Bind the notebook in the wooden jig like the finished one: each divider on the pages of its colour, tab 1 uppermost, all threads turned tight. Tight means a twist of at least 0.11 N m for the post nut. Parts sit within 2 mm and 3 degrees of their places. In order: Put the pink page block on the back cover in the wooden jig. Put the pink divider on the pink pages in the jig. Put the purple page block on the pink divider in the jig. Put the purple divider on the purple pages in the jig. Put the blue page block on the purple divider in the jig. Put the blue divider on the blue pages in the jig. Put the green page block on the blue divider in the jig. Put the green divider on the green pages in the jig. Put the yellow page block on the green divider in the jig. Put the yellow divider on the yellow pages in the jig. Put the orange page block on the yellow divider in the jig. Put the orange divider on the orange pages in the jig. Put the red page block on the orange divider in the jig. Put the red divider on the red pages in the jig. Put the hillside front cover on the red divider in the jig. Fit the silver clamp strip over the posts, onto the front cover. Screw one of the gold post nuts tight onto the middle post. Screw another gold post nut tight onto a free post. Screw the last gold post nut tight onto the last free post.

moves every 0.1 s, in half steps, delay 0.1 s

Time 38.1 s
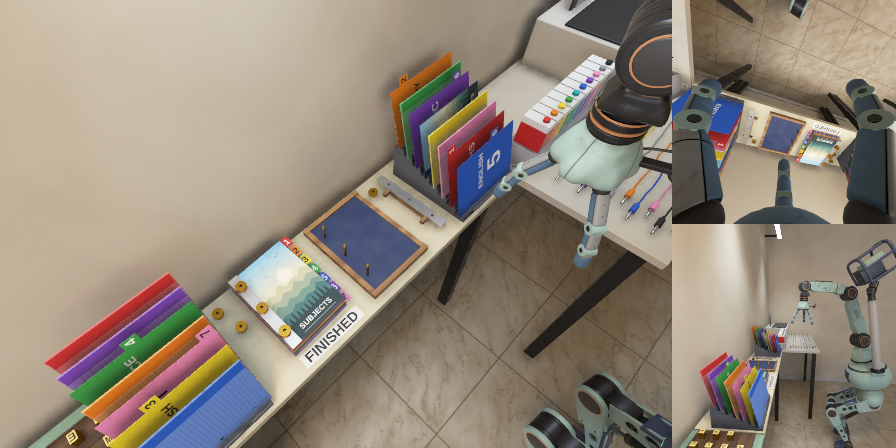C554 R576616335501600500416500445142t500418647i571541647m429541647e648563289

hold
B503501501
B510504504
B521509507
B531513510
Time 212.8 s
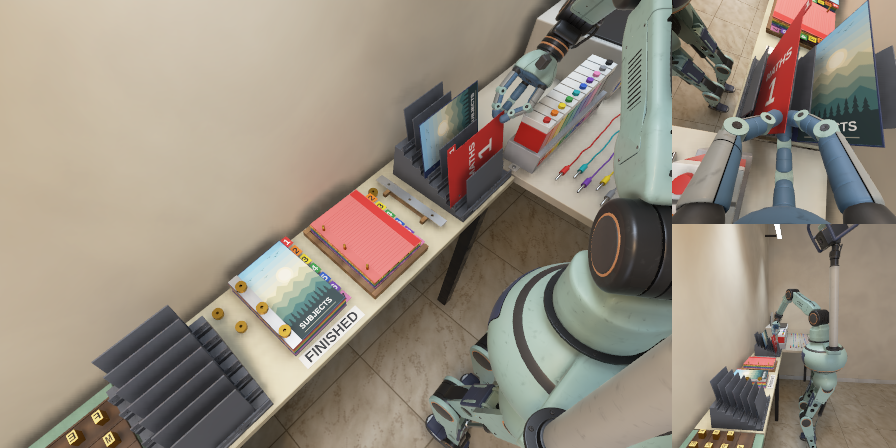C554 R589658435441566454446511583000t500490647i506504647m494504647e609565396

Rt500531477
R498496501i465479462
R495488503
R489474501
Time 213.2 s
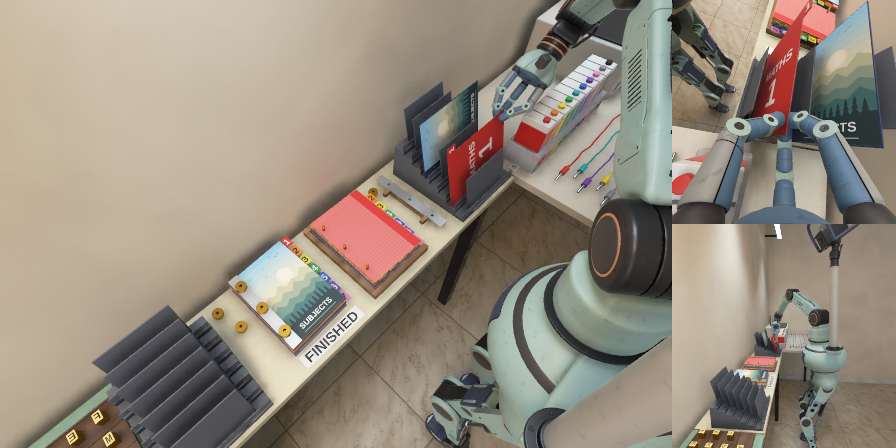C554 R588658435441566453446511583000t500493645i505504646m495504646e609564396

R482460497498500501500
R469454486494502507500
R452454471489506512500m534479464
R436462454482510514500
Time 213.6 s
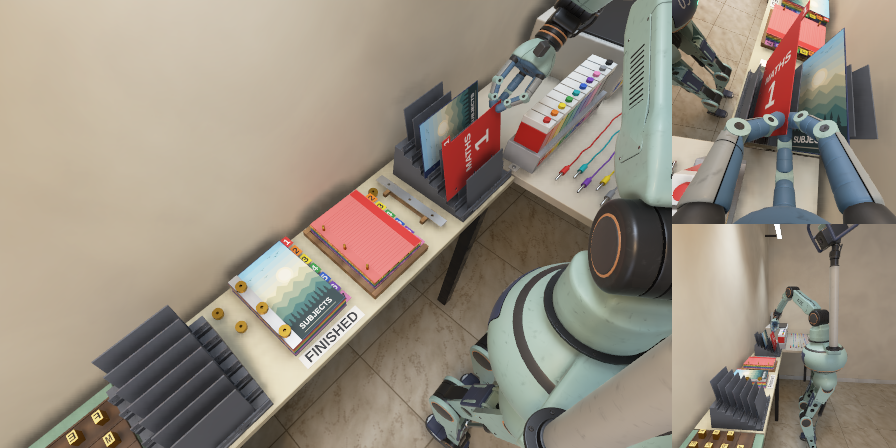C554 R583649433439563452446512584000t500493645i505504646m495504646e607560394

R423478438475514518500
R418494427470520519500
R419508423467524516500
R427514425465528514500
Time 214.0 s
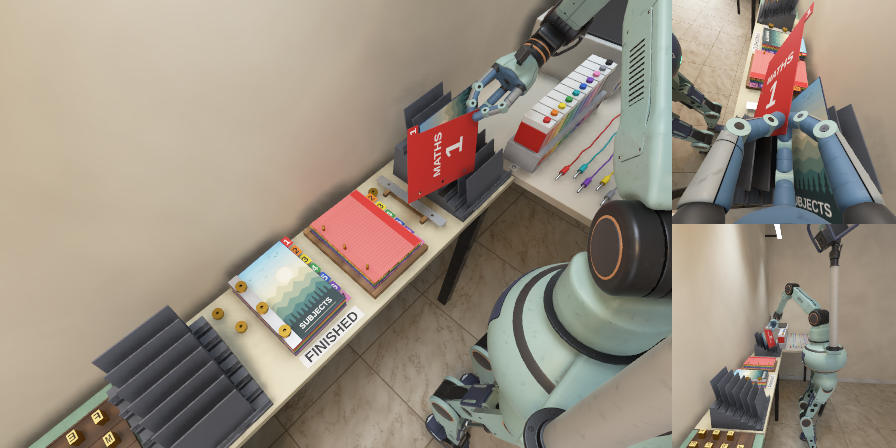C554 R566645418427546450455522586000t500493645i504504646m495504646e602554390

R438520430464530509500
R447522434461530506500
R457524437460530504500
R465524443463530501500
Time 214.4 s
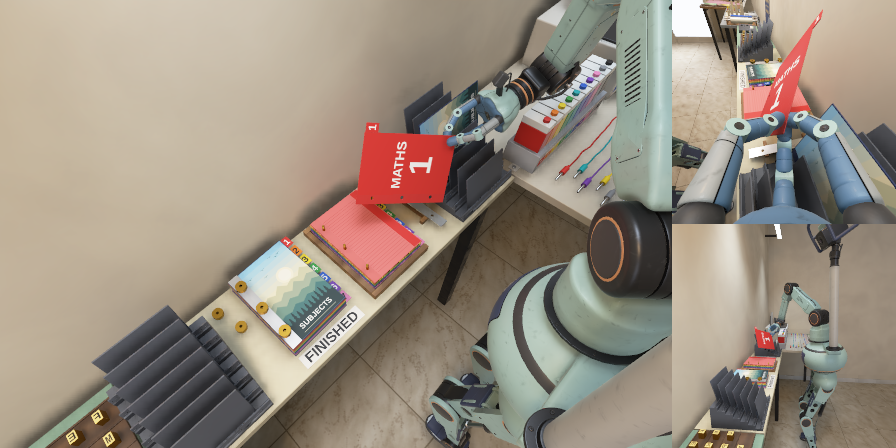C554 R553648403414528457472544585000t500493645i504504646m495504646e599553390

R471524445463532499500
R475524446461532498500
R474524448461530498500
R476524450461530498500
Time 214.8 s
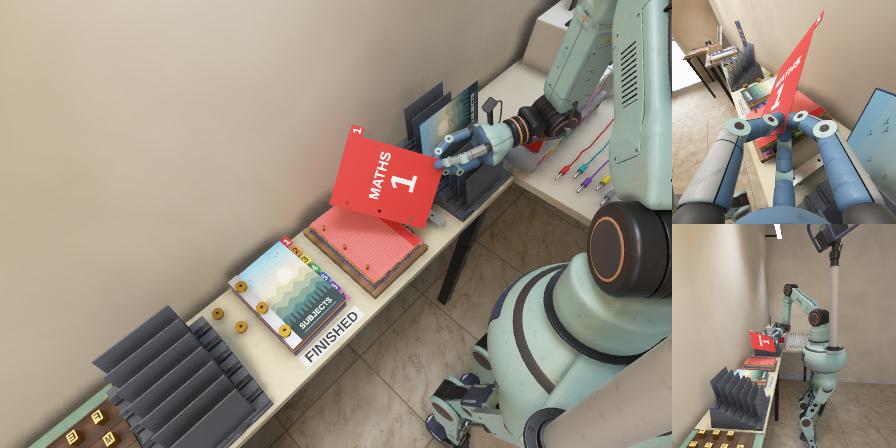C554 R547653393407520471490565575000t500493645i504504646m495504646e599556392

R478524451463530499500
R480526451463530499500
R477530453461530500500
R479534453461530500500
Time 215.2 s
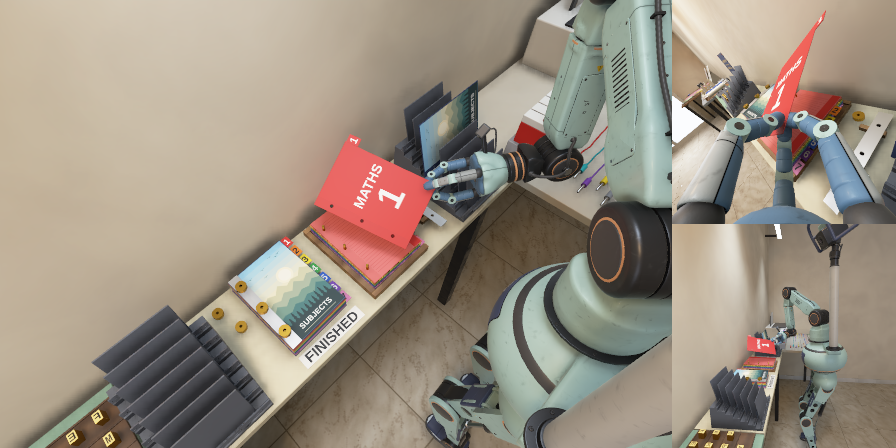C554 R541659381402515490508586551000t500493645i504504646m495504646e599562395

R481538456461528498500
R480540458465526499500
R483540462469524500500
R487536470475520500500
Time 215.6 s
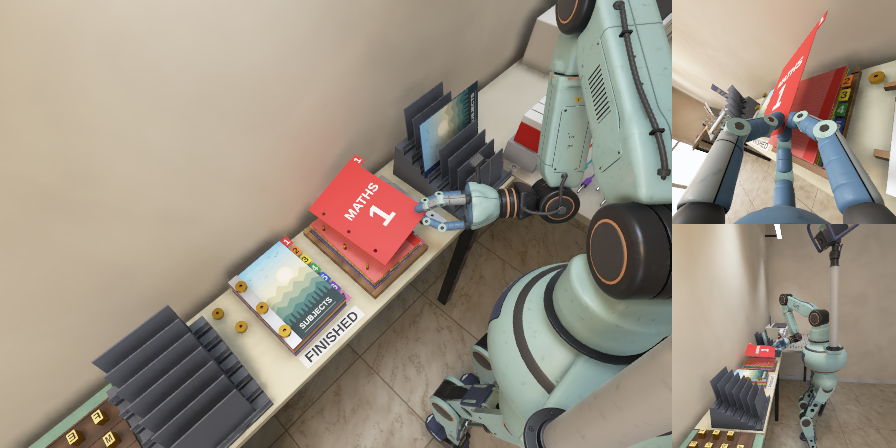C554 R537667373401515507516596522000t500493646i504504646m495503646e596575402

R493526480486512498500
R497518489492506498500
R499508496
hold
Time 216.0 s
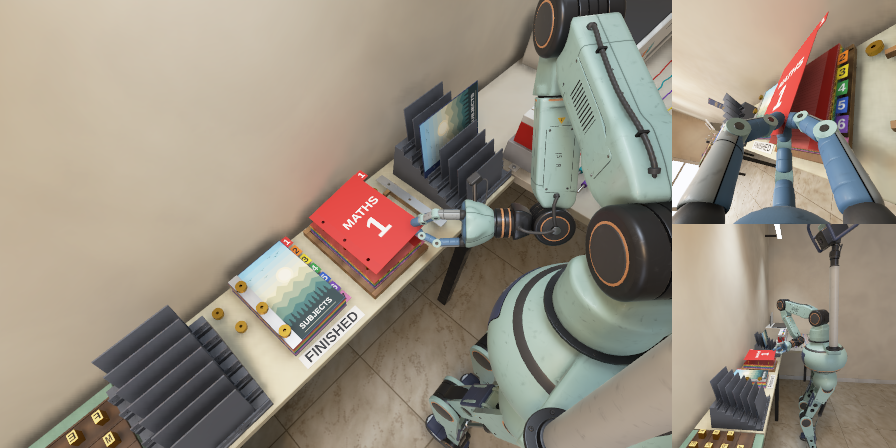C554 R535672369402517514519598511000t500493646i504504646m495503646e592587405

hold
R500504500504500501500
R498510499508500502500
R498514499510500501500
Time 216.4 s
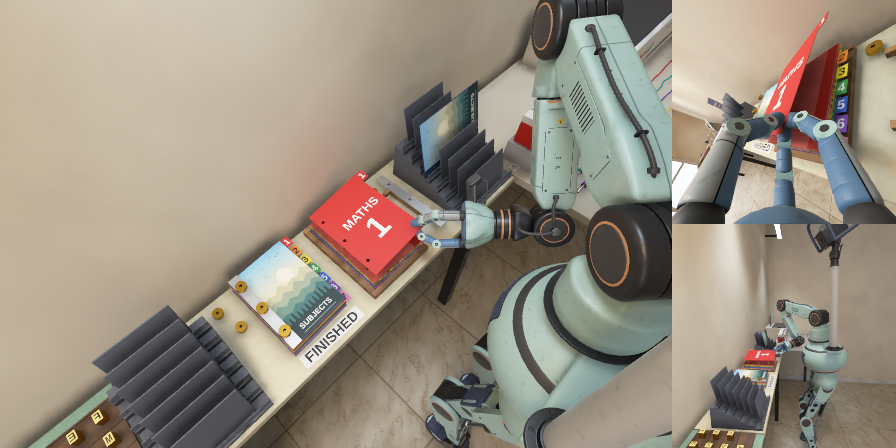C554 R535673369402516514518598513000t500493646i504504646m495503646e592588405

R498512499510500501500
R498506499
R500502500502500501500
hold
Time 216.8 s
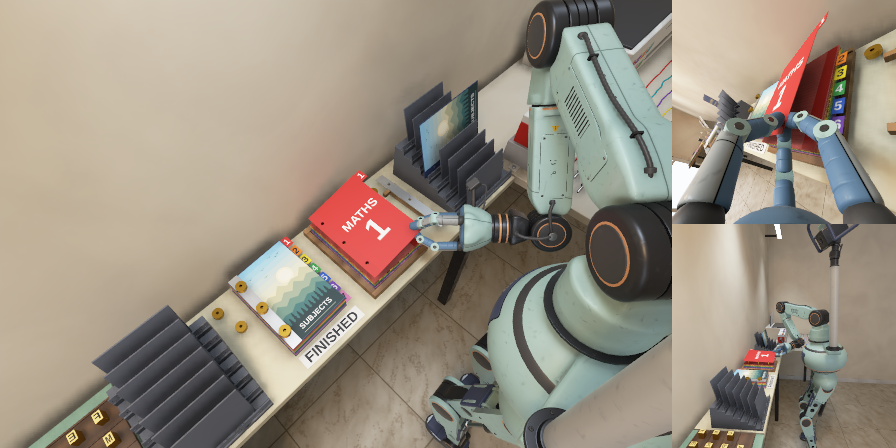C554 R535675369402515515518597518000t500493646i504504646m495503646e591592406

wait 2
R500504500
R500508500
R502510501
R502510501
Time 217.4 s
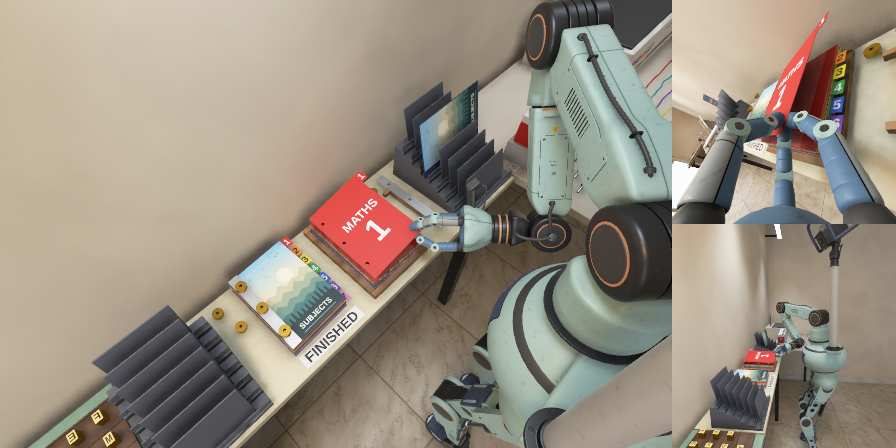C554 R535676369402515515518597518000t500493646i504504646m495503646e591593406

R500512500
R500514500
R500512500
R500508500
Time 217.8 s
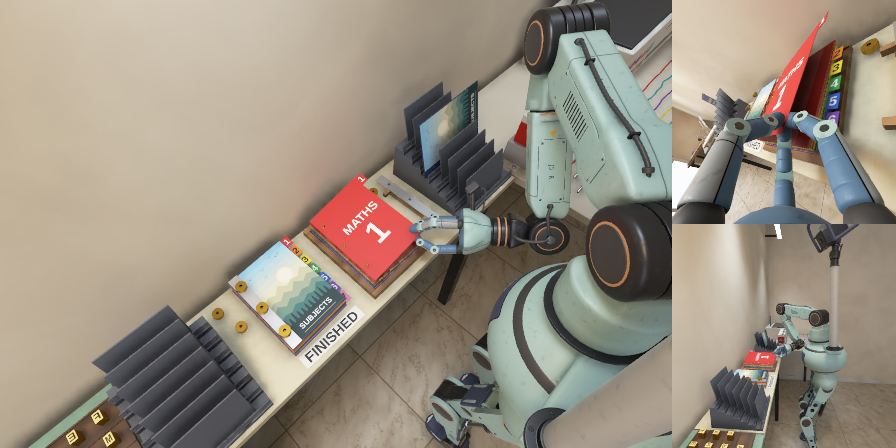C554 R535678369402515515518597518000t500493646i504504646m495503646e592596407

hold
hold
hold
Rt500516490i480487484m520488485
Rt500501500i499500500m501500500
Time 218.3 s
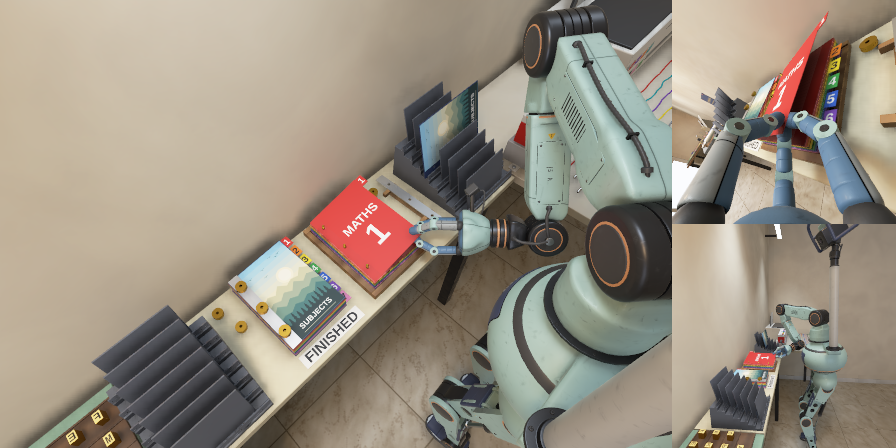C554 R535680369402515515518597518000t500493646i504504646m495503646e591597407

Rt500498500i502501500m498501500
Rt500497500i503502500m497502500
Rt500490499i509505499m492504499
Rt500481499i515508500m486507500
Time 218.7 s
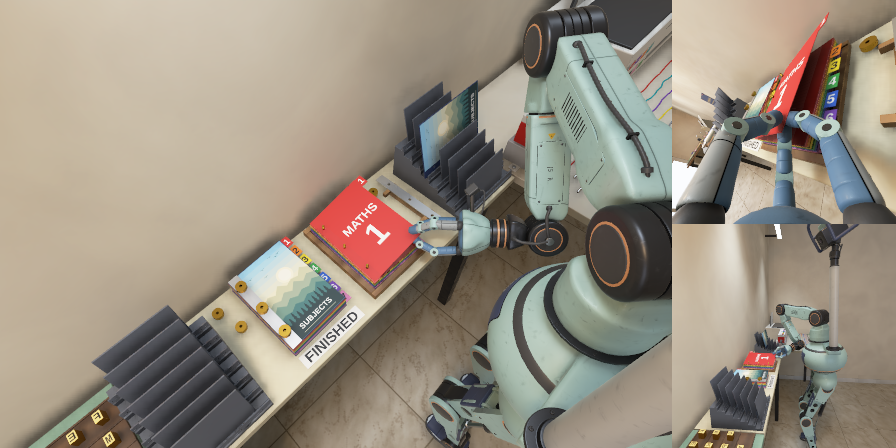C554 R535680369402515515518597518003t500489646i507506647m492505646e591597407

Rt500486500i514507500
Rt500494501m491505501
hold
hold
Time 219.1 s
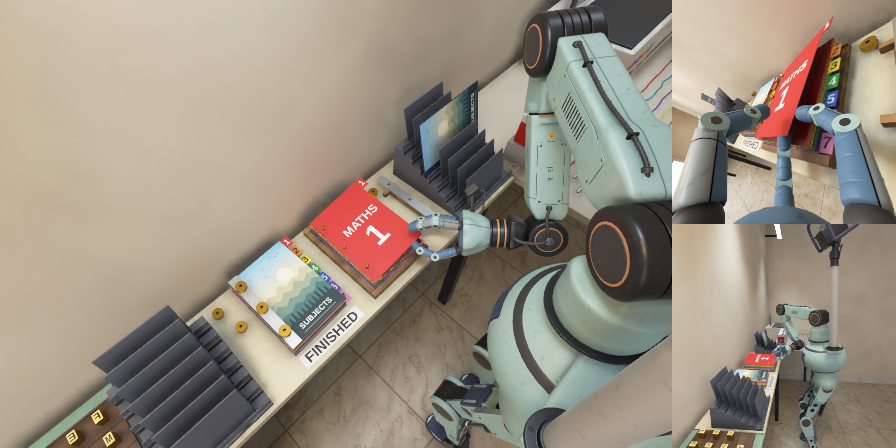C554 R535680369402515515518597518034t500473646i521513646m479512646e591597407

hold
R501500498500498500500i500499500
R501500496500496500500
R503498497499494498500
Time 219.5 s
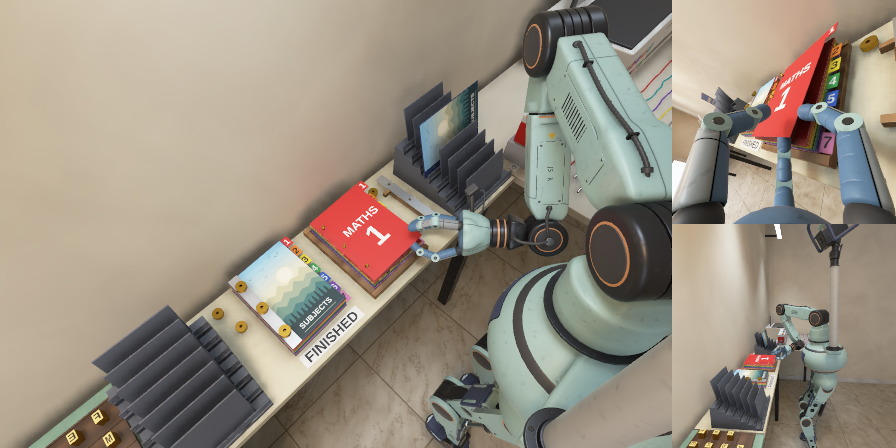C554 R535680369402515514518597518036t500474647i523513646m478513647e592597407

R503498495499494498500
R503500495498492499500i499500500
R502500494498492499500
R502498494501492498500
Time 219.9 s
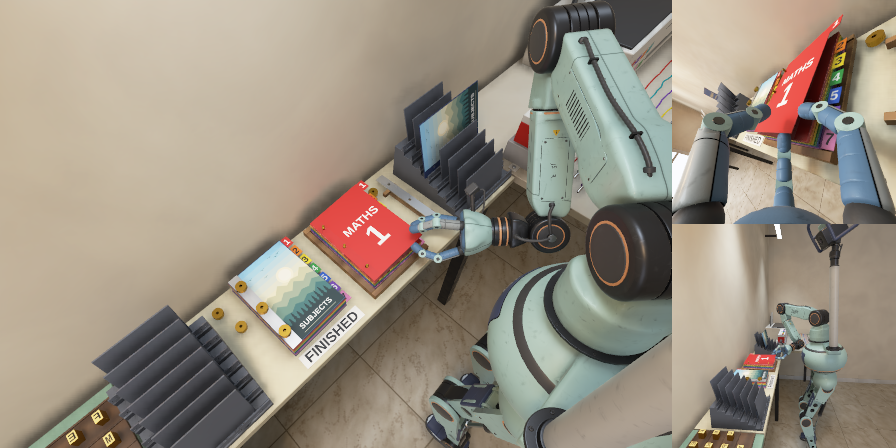C554 R536679368402516510518597518037t500474647i524513647m478513647e593595407

R502498492500494500500i497499500
R502498492498494499500i495499499
R502500492499492498500
R502498492499492498500i493498498
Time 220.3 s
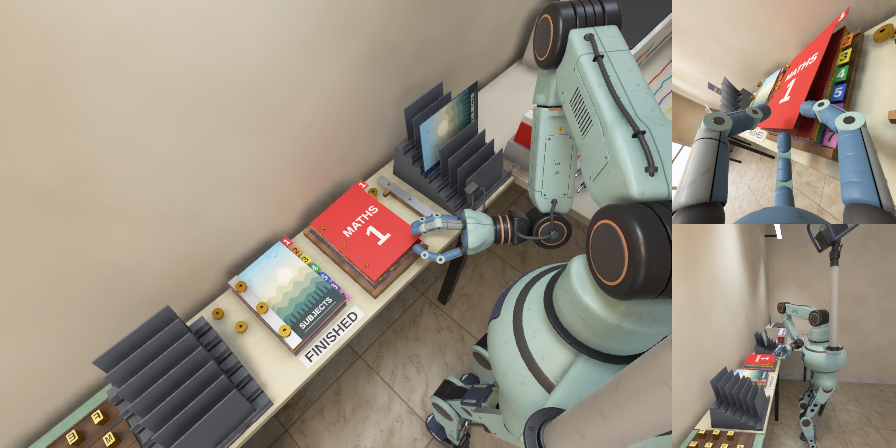C554 R536679366402517505517597519039t500474647i527514648m478513647e595593406

R501498496498492499500i498499500
R501498496498494499500i501500500
R501500498500496500500
R498500501500496500500
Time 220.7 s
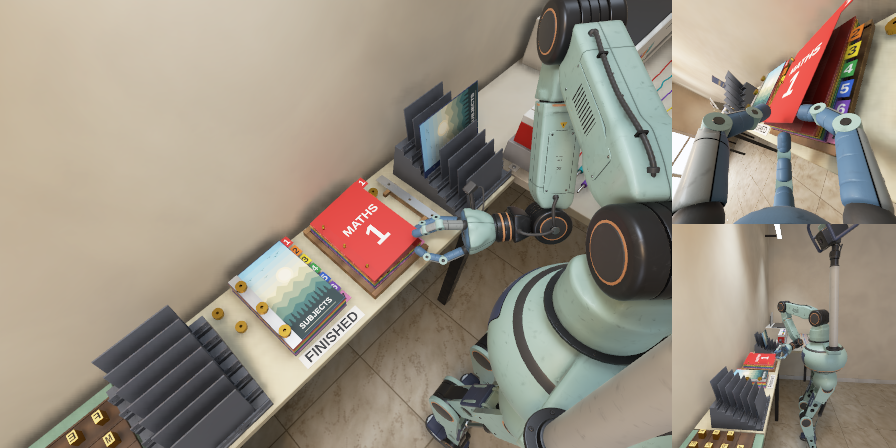C554 R537679365402518499517597519035t500474647i521513647m478513647e595591406

R497500505
R498500506
R506500508
R517500513
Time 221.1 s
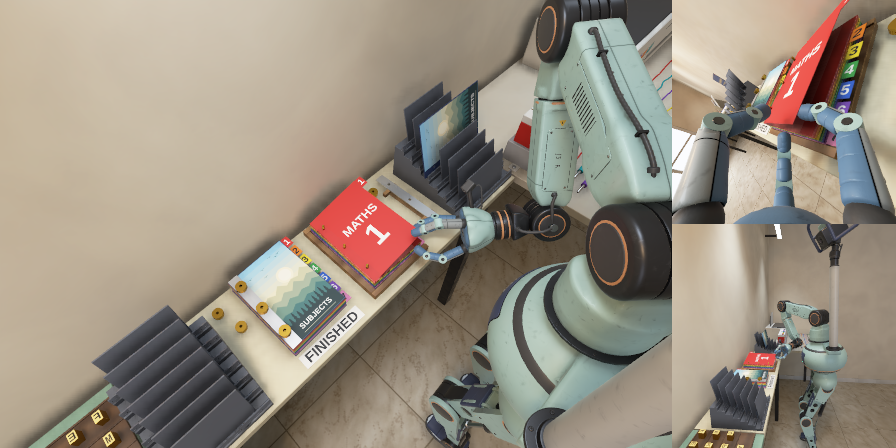C554 R536679365402518497517597519036t500474647i522513647m478513647e594590406

R521500516
R517500513
R511500507
hold
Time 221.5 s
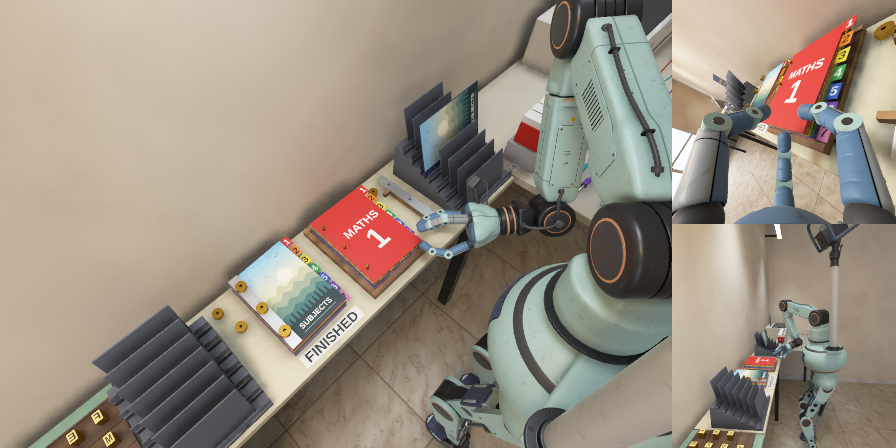C554 R540679368402518497517597519036t500474647i522513647m478513647e600588405

hold
hold
R499492502t500506500i496497500m504497500
R503480505502498499500
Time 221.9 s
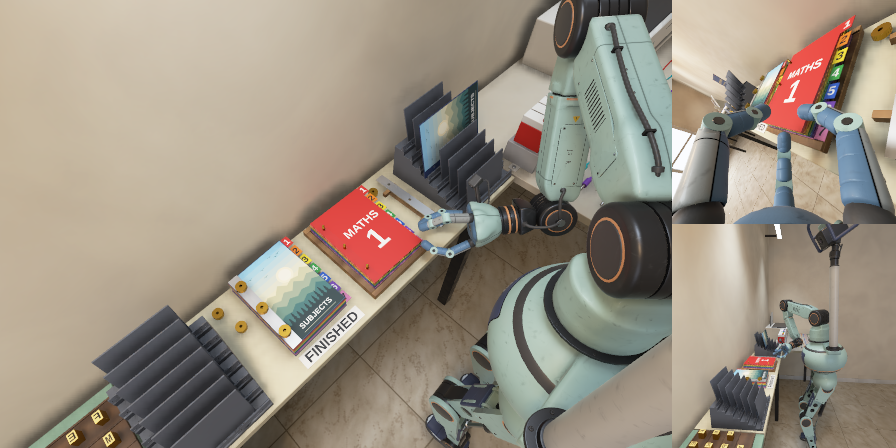C554 R540679369402518497517597519036t500474647i522513647m478513647e601588405

R506464516509494498500t500506500i496497500m505497500
R511452530513490499500t500504500i496498500m505497500
R517440546519482499500t500504498i495497498m505497498
R524434560528476497500t500512494i485492492m515492492
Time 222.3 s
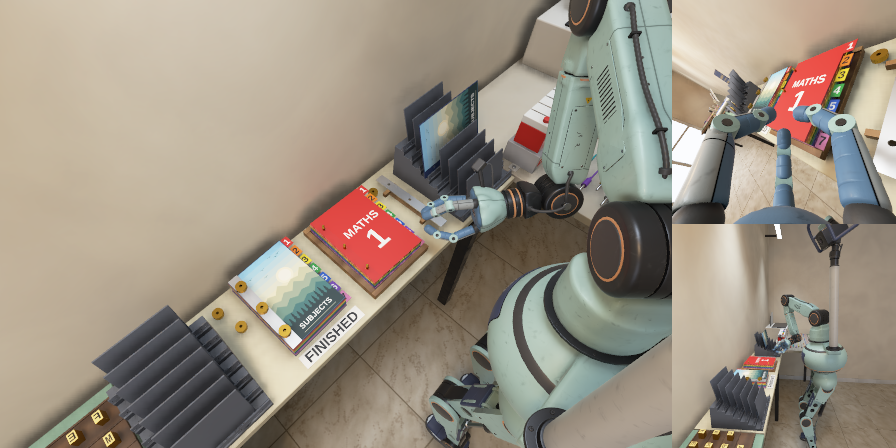C554 R542670373402519493517595527022t500482647i517510647m484509647e601577402

R529436572532472498500t500500501i499499500m501500500
R531442580536470497500t500496502
R530448582536470497500
R530452582536470497500
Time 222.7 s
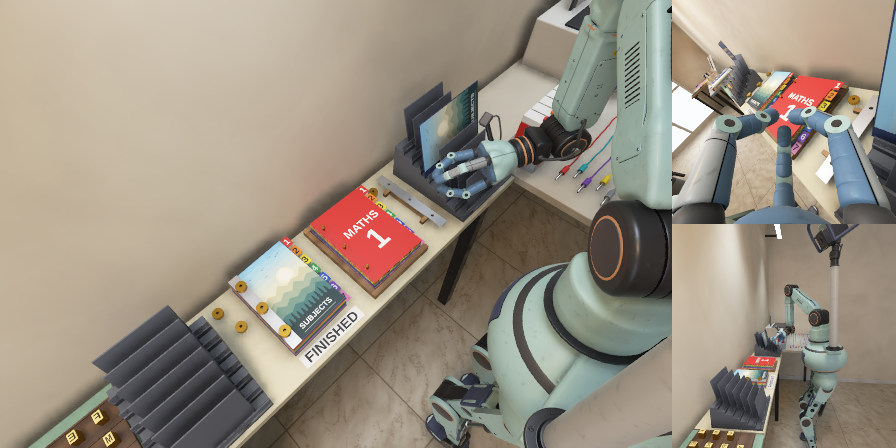C554 R548657389406525478510585552016t500483646i514508645m487508646e602557392

R530456582536468497500i501501501m498501501
R530456582538468498500
R531460580535470499500
R531460580535470499500
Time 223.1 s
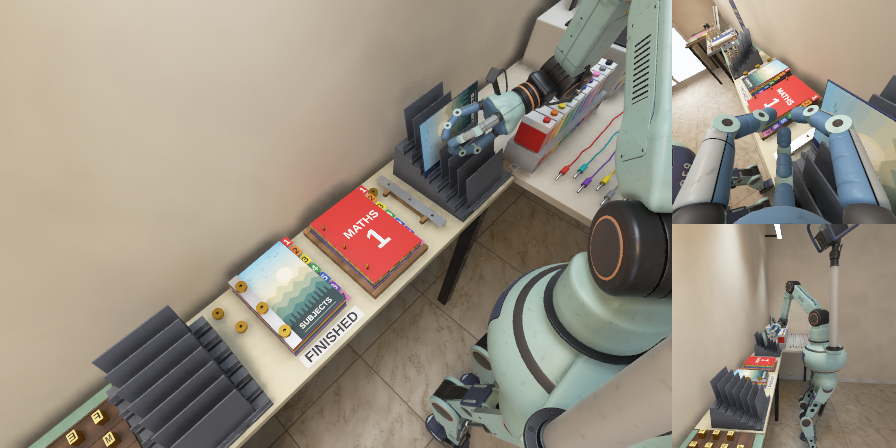C554 R555647406414535464496567574020t500482646i515509647m485509647e601550387

R528460582536468497500
R528462582536468497500
R528466582536468497500
R528472582536470497500
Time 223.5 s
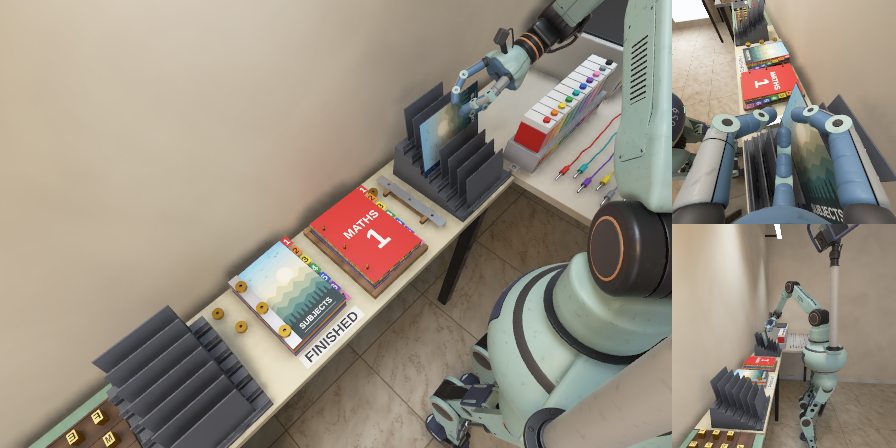C554 R562639424425548455477545586020t500482646i515509647m485509647e600550388

R529480580536470497500
R529488580533468498500
R526506573532470498500
R523524562530476497500
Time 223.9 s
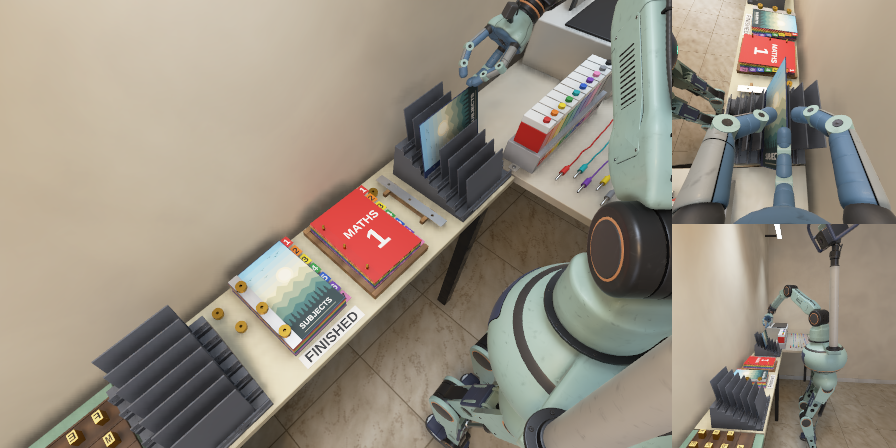C554 R569636442437561453456522587020t500482646i515509647m485509647e600557393

R520538542521482499500
R516544525515488500500
R510542511508494500500
R504532499504498499500
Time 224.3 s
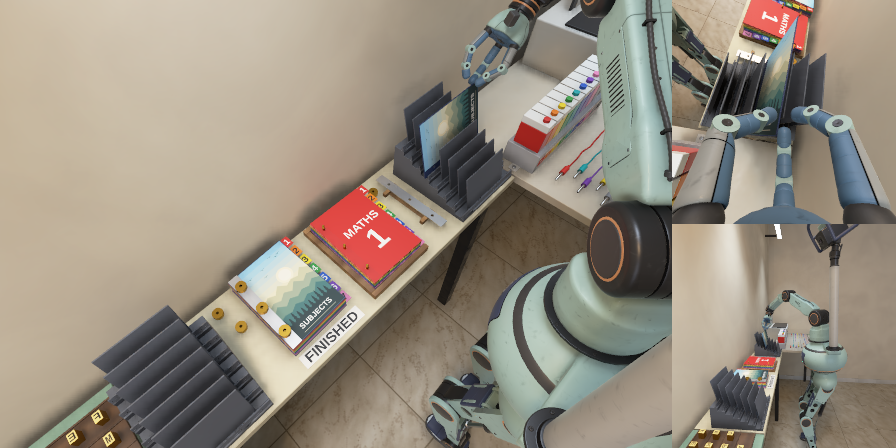C554 R573645450443568454446510583020t500482646i515509647m485509647e601568398

R503522497
R503512497
R501506498
hold
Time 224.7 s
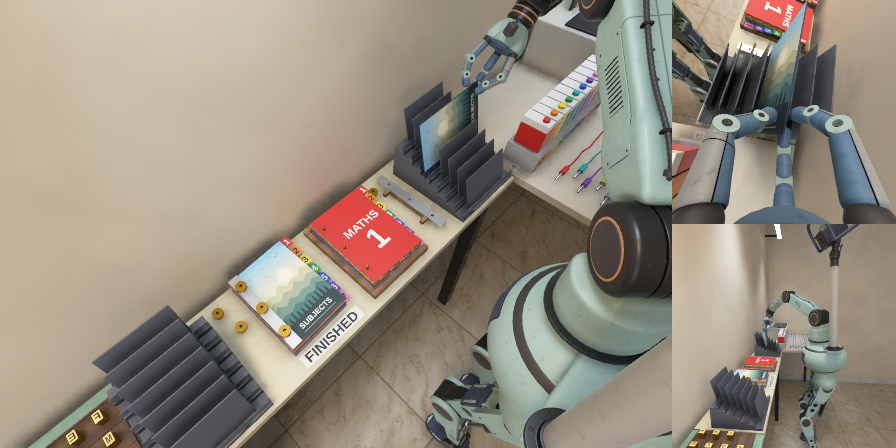C554 R574649450443569455445510583020t500482646i515509647m485509647e601569399

hold
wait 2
R498488501
R495474505
R494460507
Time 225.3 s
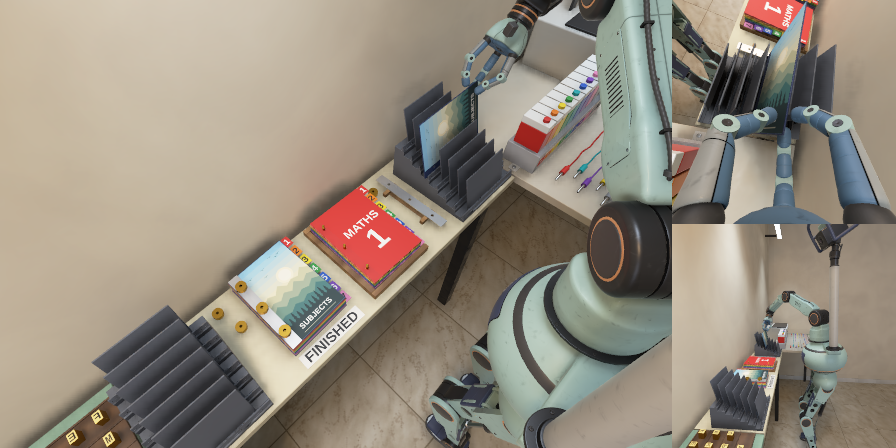C554 R573648450443569455446510583020t500482646i515509647m485509647e601569399

R496458507
R497470505
hold
R502516499
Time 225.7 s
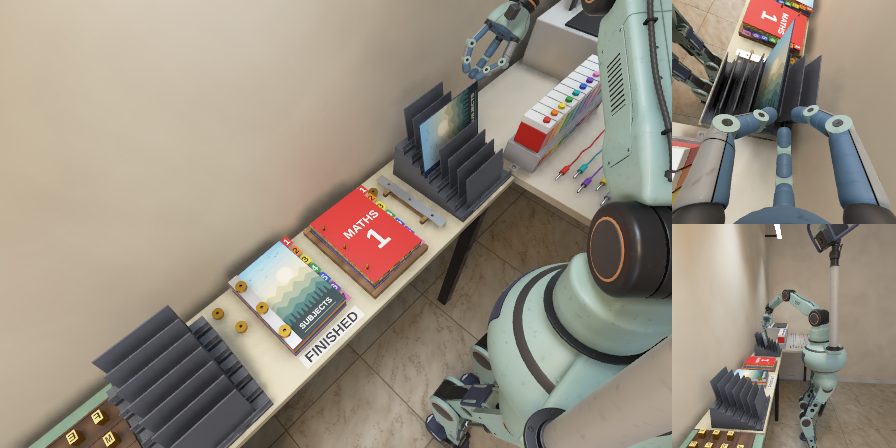C554 R572640451443569455446510583020t500482646i515509647m485509647e600567398

R505536495
R506540493
R506532493
R503522495
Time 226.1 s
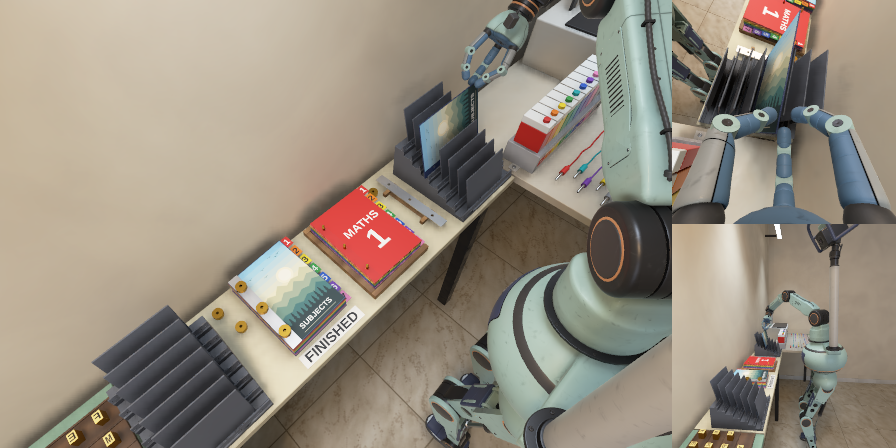C554 R573646450443569455446510583020t500482646i515509647m485509647e601568399

R502512499
hold
R500500500
hold
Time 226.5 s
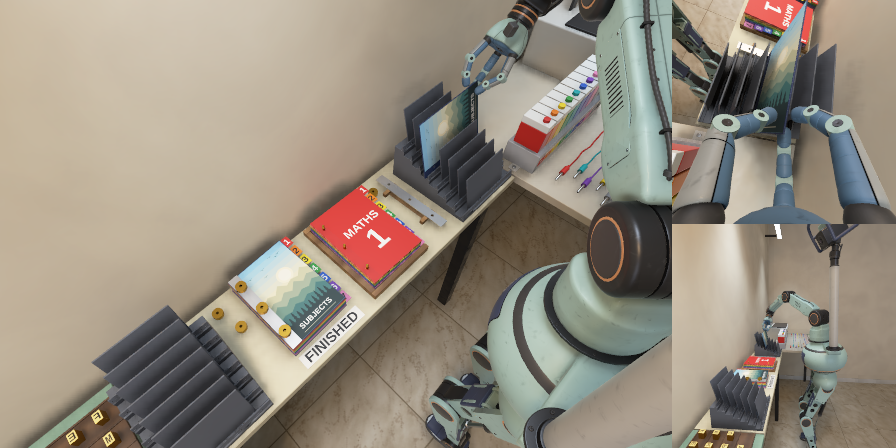C554 R574649450443569455446510583020t500482646i515509647m485509647e601569399

hold
R500500500
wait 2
Rt500505500i495497500m505497500
hold
Rt500505500i495497500m505497500
Rt500505500i495497500m505497500
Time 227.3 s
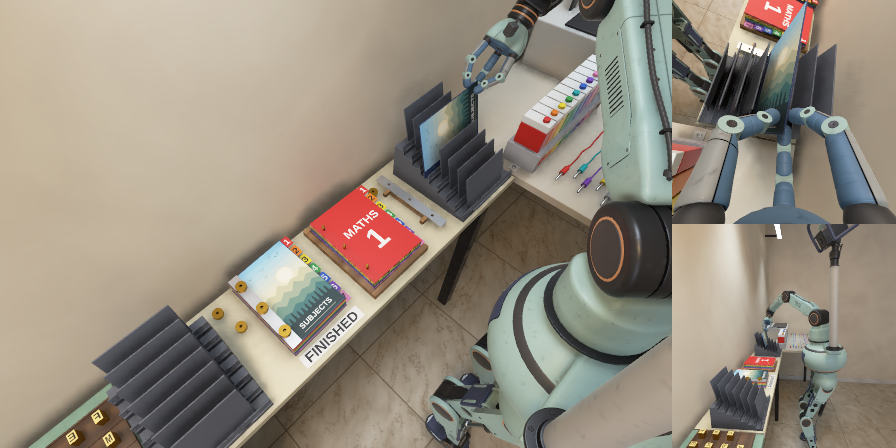C554 R574649450443569455446510583011t500486646i512507647m488507647e601569399

Rt500505500i495497500m505497500
Rt500501500i495497500m505497500
Rt500502499i497498498m502498498
Rt500514492i483490488m516490488
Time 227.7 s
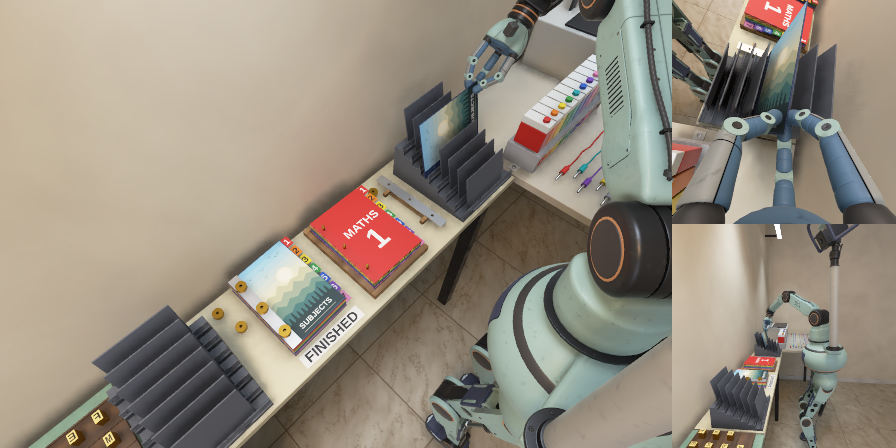C554 R574649450443569455446510583004t500489647i508505648m493505648e601569399

Rt500525484i471483474m529483474
Rt500532476i465479462m536479462
R498496499t500530477i466479463m535479463
R496488501t500529478i466480464m534479464
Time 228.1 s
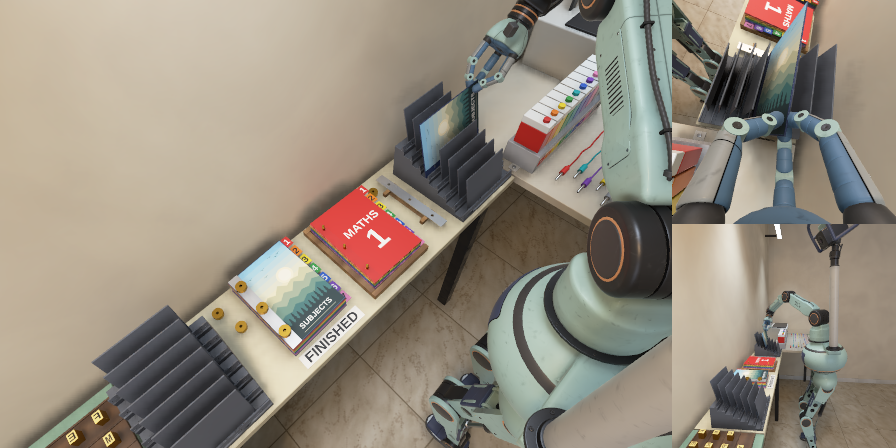C554 R574649449443569455445510583000t500492645i505504645m495504645e601569399

R489474501
R482460497498500501500
R469456486494502507500
R454458469489506512500
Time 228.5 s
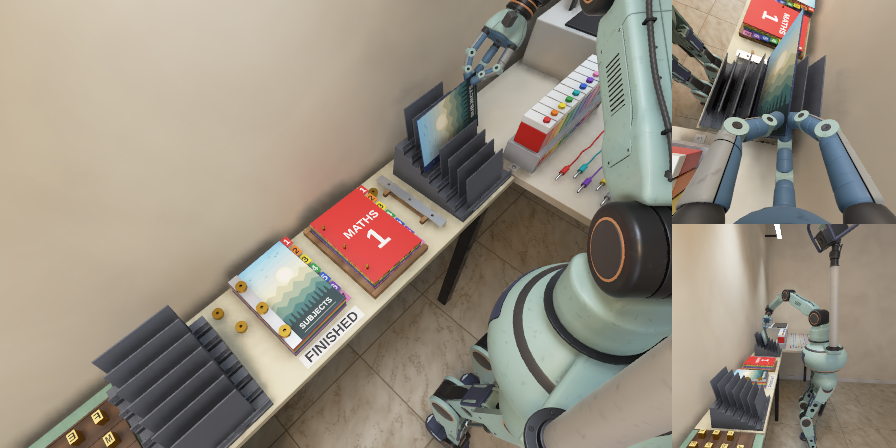C554 R572643449443569454445510583000t500492645i505504645m495504645e600567398

R440470451483510516500
R430490434478516521500
R427508423474522522500
R433518418470526519500
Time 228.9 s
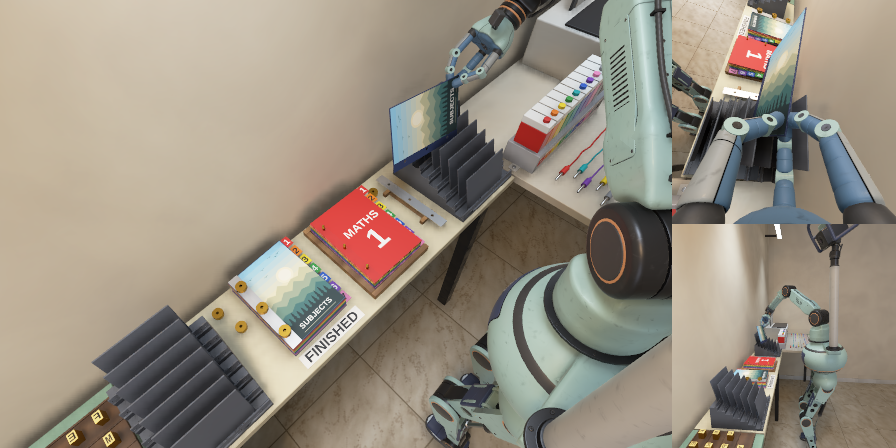C554 R557637437431554452452515586000t500492645i505504645m495504645e596559394

R441524418467530516500
R453526419466532512500
R465526420465534507500m534480465
R476528419462534504500
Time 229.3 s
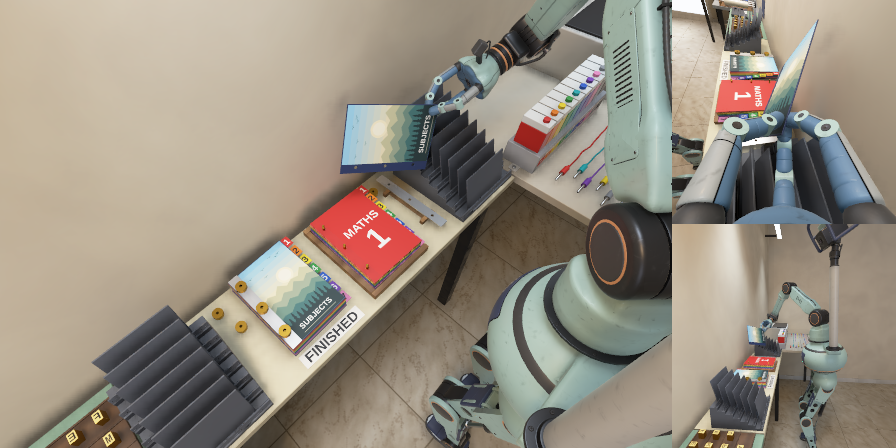C554 R544641419416535459470533589000t500492645i505504645m495503645e593553390

R483526423462532504500
R485526424462532502500
R486524426462530502500
R488526429462530502500
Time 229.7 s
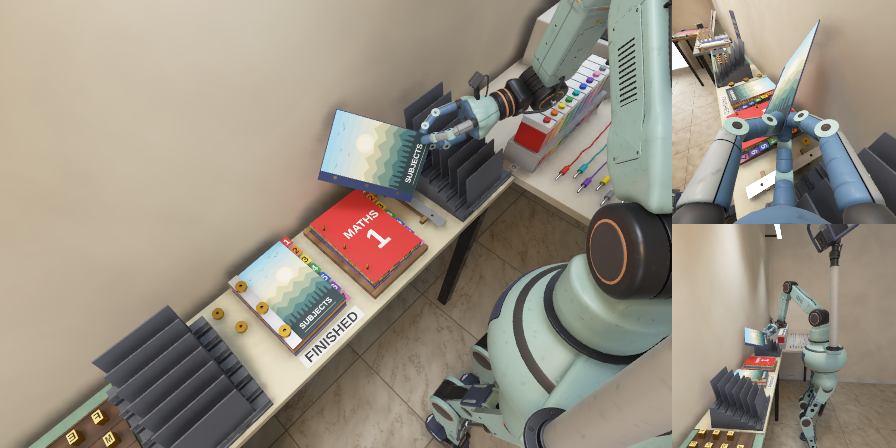C554 R540647403406523473491557581000t500492645i505504645m495503645e594551388

R489528431460528502500
R491528433460528504500
R492530438460528504500
R492536438460526504500
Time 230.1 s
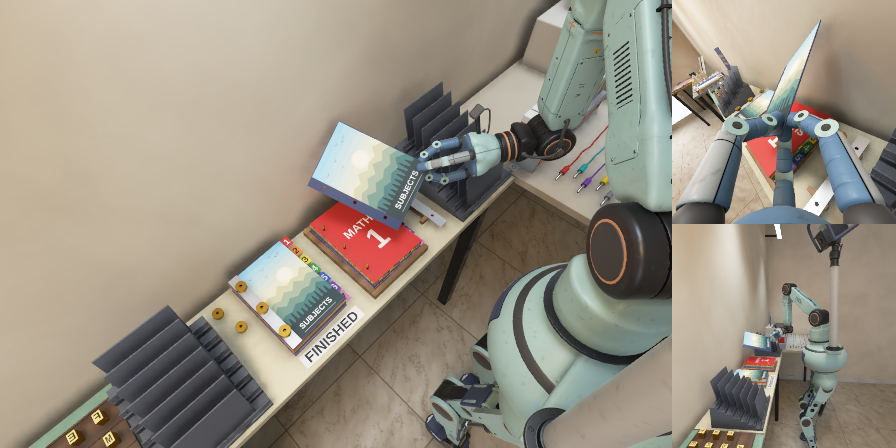C554 R538651390402516487504576564000t500492645i505504645m495503645e595555391

R491540442460524504500
R492544444460526504500
R493548448462524504500
R495546457468520504500
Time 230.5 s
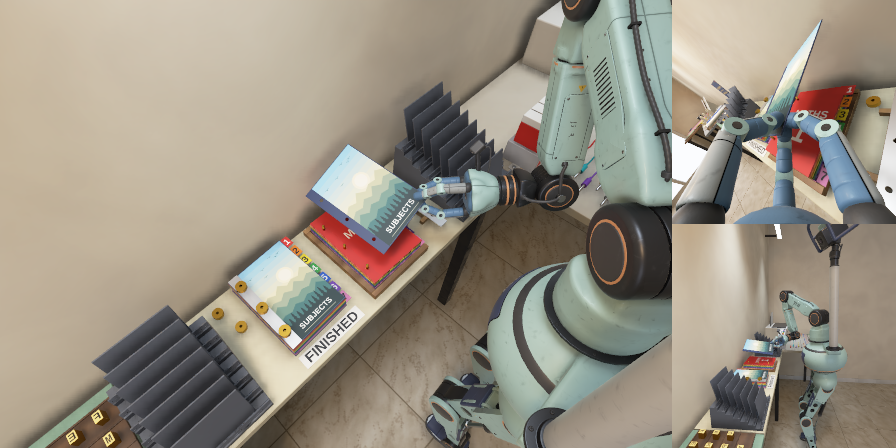C554 R536661376401512505513594532000t500492645i505504645m495503645e595569399

R497540466477516502500
R498530475484512500500
R498520485490506499500
hold
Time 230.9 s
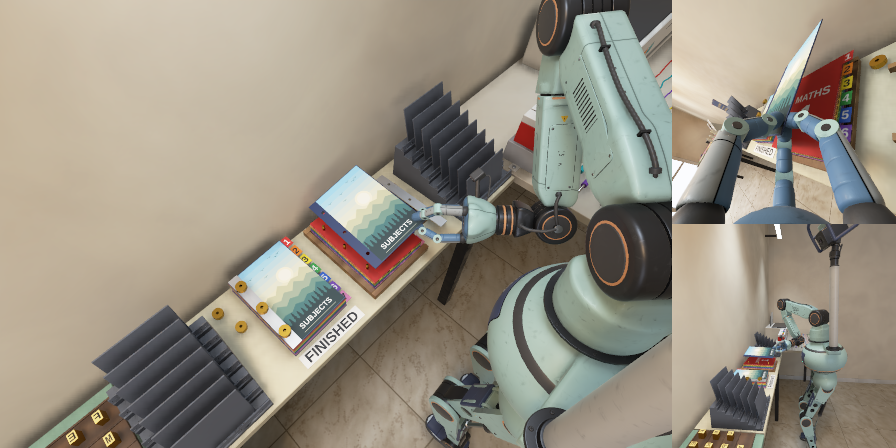C554 R535669370402512515515598514000t500492645i505504645m495503645e593586405

R501502498
hold
R500500500
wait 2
R500504500502500499500
